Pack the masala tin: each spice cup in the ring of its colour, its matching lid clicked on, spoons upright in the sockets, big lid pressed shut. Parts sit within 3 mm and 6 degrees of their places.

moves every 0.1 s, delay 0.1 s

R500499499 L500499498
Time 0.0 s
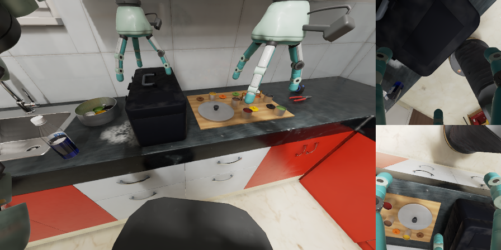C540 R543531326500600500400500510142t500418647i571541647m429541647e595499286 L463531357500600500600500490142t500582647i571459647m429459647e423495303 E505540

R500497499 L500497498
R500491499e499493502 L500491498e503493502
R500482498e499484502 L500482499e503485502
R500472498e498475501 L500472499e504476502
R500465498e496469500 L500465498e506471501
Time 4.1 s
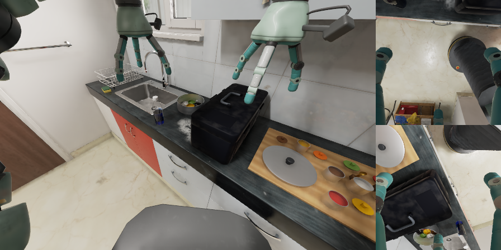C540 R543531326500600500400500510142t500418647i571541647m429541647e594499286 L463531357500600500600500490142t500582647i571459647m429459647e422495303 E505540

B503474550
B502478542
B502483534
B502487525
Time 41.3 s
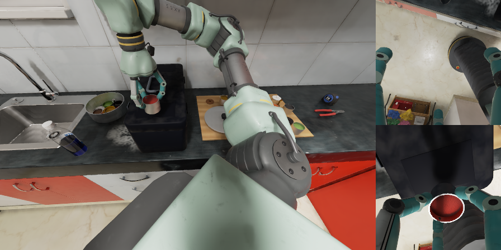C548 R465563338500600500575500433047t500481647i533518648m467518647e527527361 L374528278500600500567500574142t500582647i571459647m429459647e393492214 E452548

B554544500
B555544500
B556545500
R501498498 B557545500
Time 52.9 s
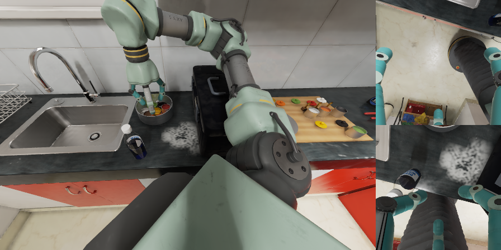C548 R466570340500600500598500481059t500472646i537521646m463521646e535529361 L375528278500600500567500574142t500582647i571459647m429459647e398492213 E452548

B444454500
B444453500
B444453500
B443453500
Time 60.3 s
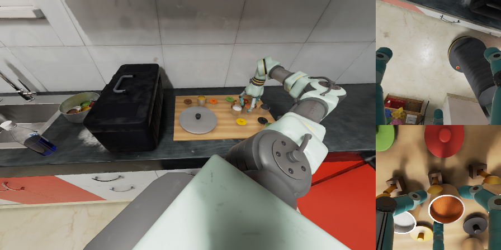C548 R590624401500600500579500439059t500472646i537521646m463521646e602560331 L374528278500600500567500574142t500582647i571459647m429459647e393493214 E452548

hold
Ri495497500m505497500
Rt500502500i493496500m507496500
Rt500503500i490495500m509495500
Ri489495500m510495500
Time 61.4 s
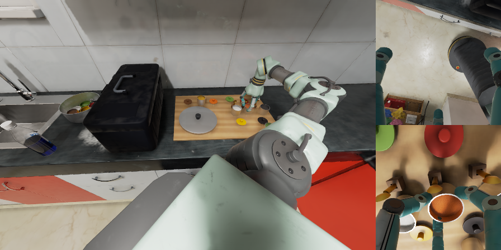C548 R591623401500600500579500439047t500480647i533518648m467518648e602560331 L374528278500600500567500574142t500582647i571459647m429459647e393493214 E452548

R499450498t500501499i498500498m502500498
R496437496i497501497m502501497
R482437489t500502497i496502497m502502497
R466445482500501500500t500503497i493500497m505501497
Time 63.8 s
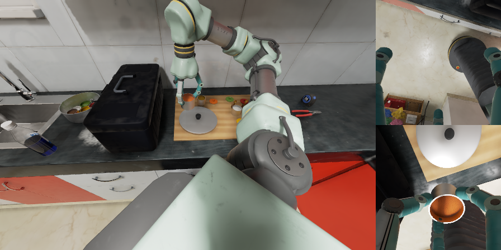C548 R491571351500600500567500426047t500481646i533519647m467520647e555540361 L375528278500600500567500574142t500582647i571459647m429459647e394493214 E452548

R435479464500503501500e424478507
R437479466500503501500
R447482470500503501500
R458486476
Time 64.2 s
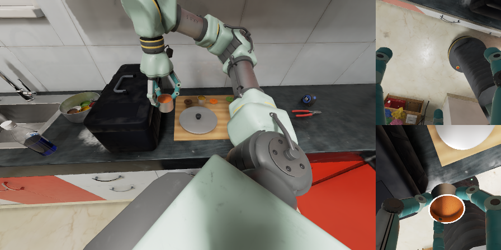C548 R472565341500600500565500424047t500481646i533519647m467520647e533533363 L375528278500600500567500574142t500582647i571459647m429459647e394492214 E452548

R474490484500502500500
R487494491
hold
hold
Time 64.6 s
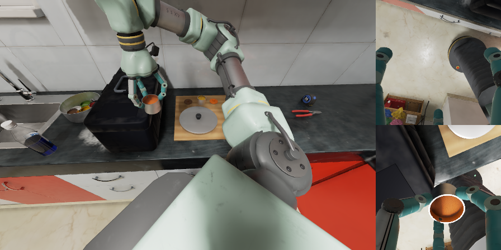C548 R466563338500600500563500423047t500481646i533519647m467520647e525531362 L375528278500600500567500574142t500582647i571459647m429459647e394492214 E452548

hold
hold
hold
B503502500
B507506500
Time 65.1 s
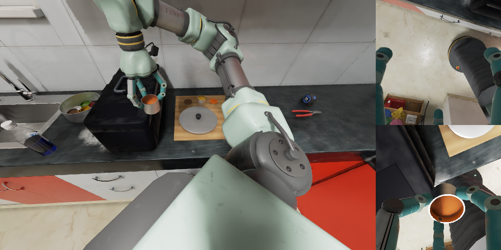C548 R465563338500600500563500423047t500481646i533519647m467520647e525531362 L375528278500600500567500574142t500582647i571459647m429459647e393492214 E452548

B513510500
B518514500
B524519500
B529523500
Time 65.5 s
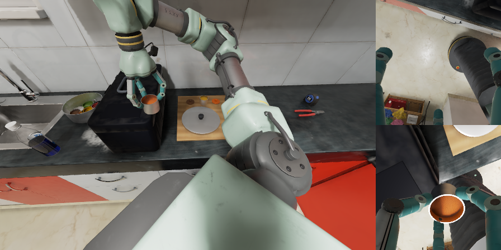C548 R465563338500600500563500423047t500481646i533519647m467520647e521531362 L374528278500600500567500574142t500582647i571459647m429459647e391493214 E452548

B533526500
B537529499
B541533499
B545535500
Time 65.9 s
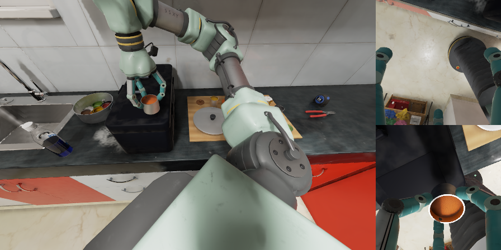C548 R465563338500600500563500423047t500481646i533519647m467520647e521531362 L374528278500600500567500574142t500582647i571459647m429459647e390492214 E452548

B548538500
B551540500
B553542500
B555543500
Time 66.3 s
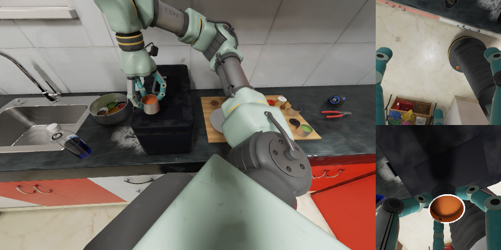C548 R465563338500600500563500423047t500481646i533519647m467520647e521531362 L374528278500600500567500574142t500582647i571459647m429459647e390492214 E452548

B556544499
B556544499
B556544500
B556543500
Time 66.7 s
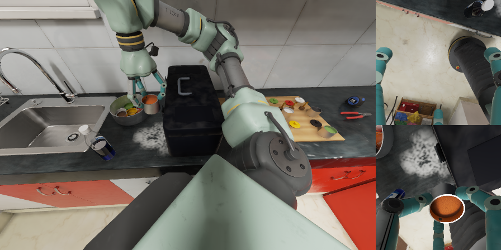C548 R465563338500600500563500423047t500481646i533519647m467520647e521531362 L375528278500600500567500574142t500582647i571459647m429459647e390492214 E452548

B555543500
B553542500
B550540499
B548538499
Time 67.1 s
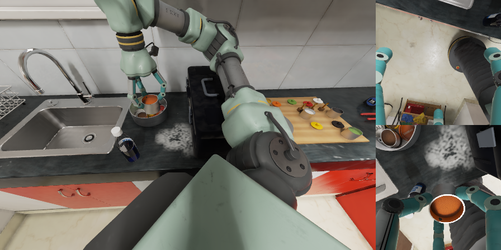C548 R466563338500600500563500423047t500481646i533519647m467520647e522531362 L375528278500600500567500574142t500582647i571459647m429459647e391492214 E452548

B545535500
B542533500
B538530500
B533526500
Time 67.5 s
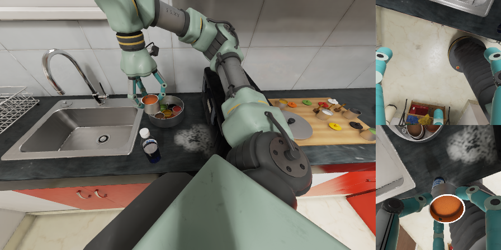C548 R466563337500600500563500423047t500481646i533519647m467520647e523531362 L375528278500600500567500574142t500582647i571459647m429459647e392492213 E452548

B528522500
B524519500
B519515500
B513510500
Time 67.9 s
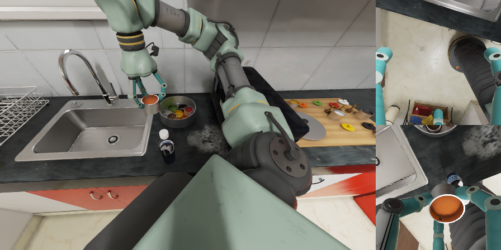C548 R466563337500600500563500423047t500481646i533519647m467520647e525531362 L375528277500600500567500574142t500582647i571459647m429459647e394492213 E452548

B508506500
hold
hold
hold
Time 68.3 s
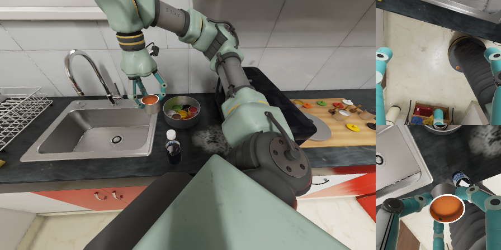C548 R466563337500600500563500423047t500481646i533519647m467520647e526531362 L375528277500600500567500574142t500582647i571459647m429459647e395492213 E452548

hold
hold
hold
hold
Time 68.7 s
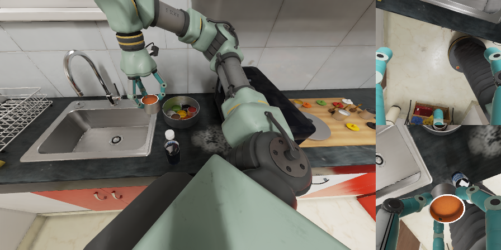C548 R465563338500600500563500423047t500481646i533519647m467520647e525531362 L375528278500600500567500574142t500582647i571459647m429459647e394492214 E452548

hold
hold
R506509505500501500500
R511521513
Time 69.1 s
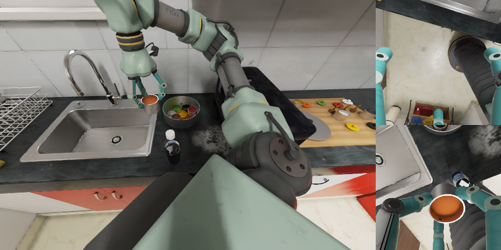C548 R465563338500600500563500423047t500481646i533519647m467520647e525532362 L375528278500600500567500574142t500582647i571459647m429459647e394492214 E452548

R518536523500502500500
R524546531500503500500
R529550538500503500500t500500501i497499500m502498500
R532549542500503500500t500499501i496498500m504496500
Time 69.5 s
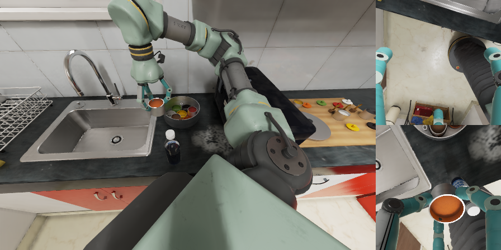C548 R471574345500600500561500421047t500481646i533519647m467519647e536541364 L375528278500600500567500574142t500582647i571459647m429459647e394492214 E452548

R535545545500503500500i494497500m506495500
R537540548501504500500t500501500i491496499m509495499
R539536551501504500500t500502499i490496498m511496498
R540534552501504500500t500504498i488496497m513497497
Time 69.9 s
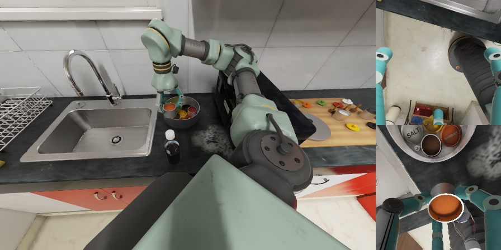C548 R481589359500600500559500419048t500479648i533518647m467517648e551548363 L375528278500600500567500574142t500582647i571459647m429459647e394492213 E452548

R540533552500504500500
R539532550500504500500
R531531539
R521528526
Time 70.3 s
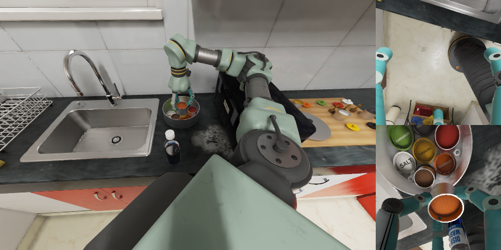C548 R493600376500600499555499417047t500480647i533518647m467518648e561552360 L375528278500600500567500574142t500582647i571459647m429459647e394492213 E452548

R511520513
R505510505
hold
R501499499501500500500
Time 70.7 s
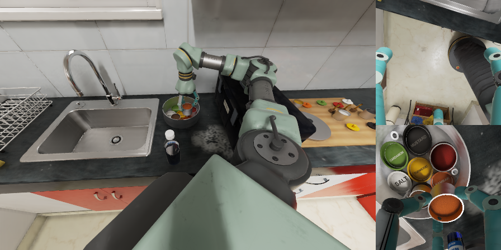C548 R497606381500600499554499416047t500480647i533518647m467518648e563554359 L375528278500600500567500574142t500582647i571459647m429459647e394492213 E452548

hold
hold
R500509498
R500521498
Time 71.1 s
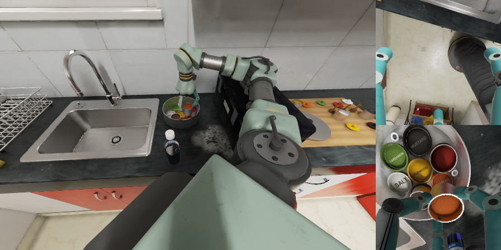C548 R497606381500600500554500416047t500480647i533518647m467518648e564554359 L375528278500600500567500574142t500582647i571459647m429459647e394492213 E452548

R500533497
R500539498
R500536498
R500529498
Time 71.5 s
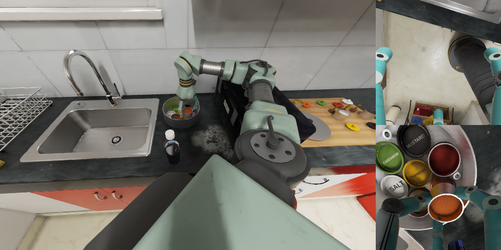C548 R497616381500600500554500416047t500480647i533518647m467518648e564558359 L375528278500600500567500574142t500582647i571459647m429459647e394492213 E452548

R500521498
R500516498
R500510498
R500505499
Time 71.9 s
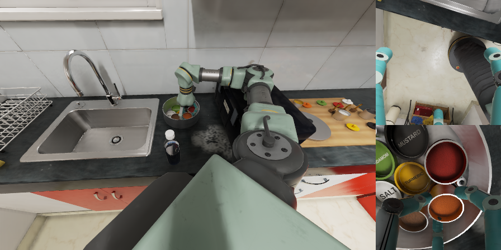C548 R497624381500600500554500416047t500480647i533517647m467518648e564561358 L375528278500600500567500574142t500582647i571459647m429459647e394492213 E452548

hold
Rt500501500i498501499m502501499
Rt500502499i497501498m504501498
Rt500503499i495501497m505501497
Rt500491500i500503499m500503499
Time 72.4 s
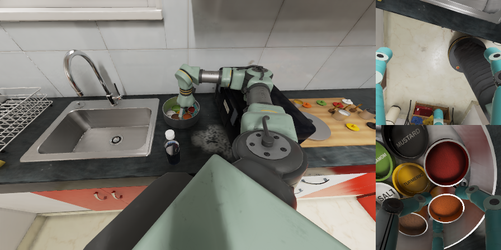C548 R497625381500600500554500416048t500480647i533519646m467519647e564561359 L375528278500600500567500574142t500582647i571459647m429459647e394492214 E452548

Rt500489499i503504500m497504500
Rt500489499i506504501m494504501
Rt500494500i507504502m493503502
Rt500499501i507502502m493501502
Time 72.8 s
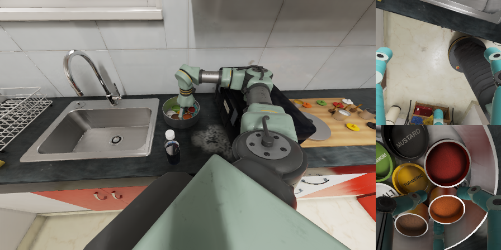C548 R497625381500600500554500416059t500470646i535521646m464521647e564561358 L375528278500600500567500574142t500582647i571459647m429459647e394492213 E452548

Rt500501501i507501502m494499502
hold
hold
Rt500501500i496499498m505500498
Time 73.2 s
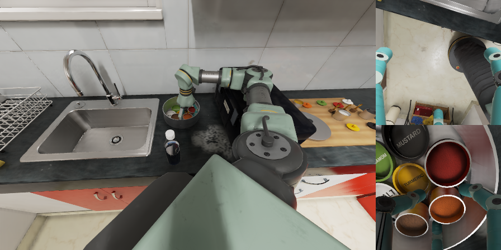C548 R497625381500600500554500416064t500470647i540520649m459520649e564561358 L375528278500600500567500574142t500582647i571459647m429459647e394492213 E452548

Ri495500498m507501498
Ri494501498m508503498
Ri495502498m503501499
Rm499499500
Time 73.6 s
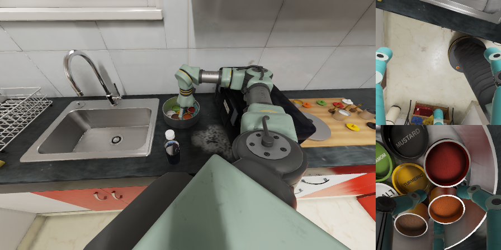C548 R497625381500600500555500416057t500471647i534520646m466521647e564561358 L375528278500600500567500574142t500582647i571459647m429459647e394492213 E452548

Ri500502499m497498500
Ri503502501m496497501
R500496498i507502502m496497501
R500486498i507501502m499500500
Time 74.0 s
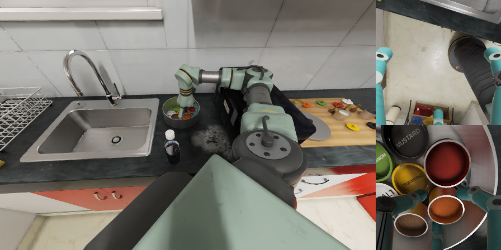C548 R497625381500600500555500416059t500471647i535520646m461518647e564561358 L375528278500600500567500574142t500582647i571459647m429459647e394492213 E452548

R500472498i508500502m502501500
R499455495m503502500
R496443490i500499500
R491442476i496501499m500501500
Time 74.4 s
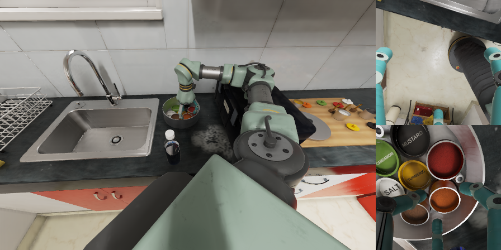C548 R496614380500600500554500416062t500471647i542520648m463520647e564557359 L375528278500600500567500574142t500582647i571459647m429459647e394492213 E452548

R485446463500499500500t500501500m500501499
R481453452500498500500i497501499
R478457446m499501499
R478458444500498500500m499501500
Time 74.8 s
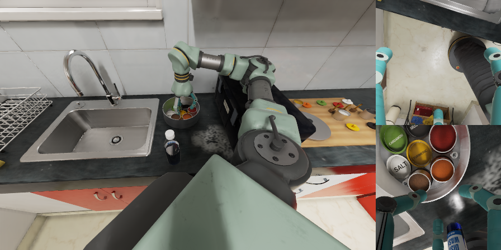C548 R491599368499600501556501417060t500471647i537521647m463521647e560552360 L375528278500600500567500574142t500582647i571459647m429459647e394492214 E452548

R478458443500498500500
R478456445499498500500
R479455446499498499500
R480453448499498499500
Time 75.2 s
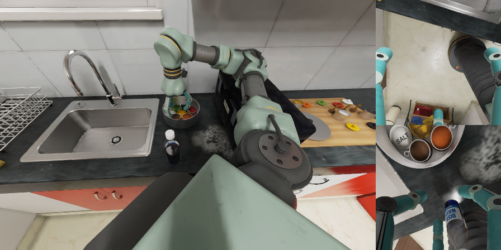C548 R484586351499600500557501418060t500472647i537521647m462521647e550547363 L375528278500600500567500574142t500582647i571459647m429459647e394492214 E452548

R481453451500498500500
R484458459500498500500
R488467468
R493479480
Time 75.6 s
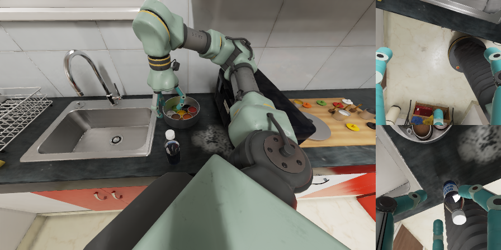C548 R479573338500600501559501419060t500472647i537521647m462521647e539540364 L375528278500600500567500574142t500582647i571459647m429459647e394492214 E452548

hold
hold
hold
hold
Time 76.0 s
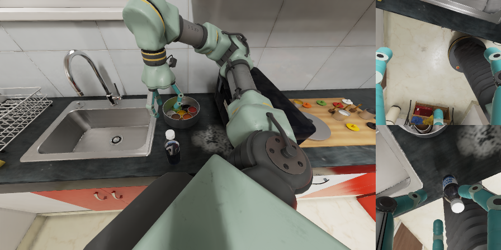C548 R478571336500600500559500419060t500472647i537521647m462521647e536538363 L375528278500600500567500574142t500582647i571459647m429459647e394492214 E452548

R500498498
hold
B497498500
B492494500
B487489500
